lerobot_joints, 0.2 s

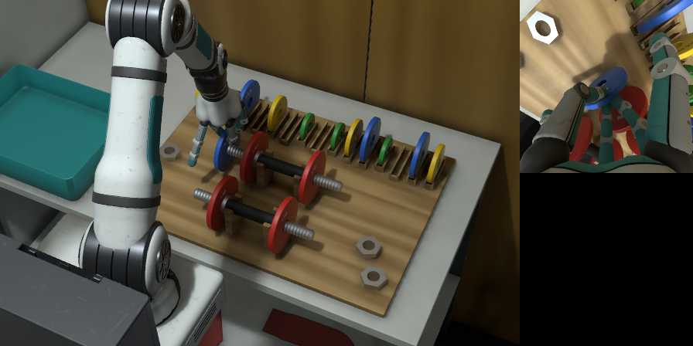R joints -16 35 107 -6 28 111, 606 141 132, 19 0 -98, -1 -100 0, 8, tips 0 -11 146, 92 -30 144, 7 10 145, -7 10 145, -100 -33 140. Torso joints 737. Base. Camera -482 -537 1354, 60 33 -73, 45 -89 -3
{"j1.pos": -15.7, "j2.pos": 34.6, "j3.pos": 107.0, "j4.pos": -6.3, "j5.pos": 27.5, "j6.pos": 111.4, "grip.pos": 5, "thumb_x.pos": 0.0, "thumb_y.pos": -11.2, "thumb_z.pos": 145.5, "index_x.pos": 92.1, "index_y.pos": -29.9, "index_z.pos": 143.8, "middle_x.pos": 6.6, "middle_y.pos": 10.1, "middle_z.pos": 145.4, "ring_x.pos": -6.6, "ring_y.pos": 10.2, "ring_z.pos": 145.3, "little_x.pos": -99.7, "little_y.pos": -32.5, "little_z.pos": 140.1, "t1.pos": 737.0, "forward.pos": 0.0, "left.pos": 0.0, "turn_left.pos": 0.0}

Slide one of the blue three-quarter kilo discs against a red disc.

{"j1.pos": -15.2, "j2.pos": 34.3, "j3.pos": 107.3, "j4.pos": -8.4, "j5.pos": 28.0, "j6.pos": 112.5, "grip.pos": 6, "thumb_x.pos": 0.0, "thumb_y.pos": 14.5, "thumb_z.pos": 125.9, "index_x.pos": 88.9, "index_y.pos": -29.1, "index_z.pos": 145.4, "middle_x.pos": -3.6, "middle_y.pos": -11.6, "middle_z.pos": 129.4, "ring_x.pos": 4.4, "ring_y.pos": -10.6, "ring_z.pos": 129.3, "little_x.pos": -100.8, "little_y.pos": -32.9, "little_z.pos": 139.6, "t1.pos": 737.3, "forward.pos": 0.1, "left.pos": -0.2, "turn_left.pos": 0.0}
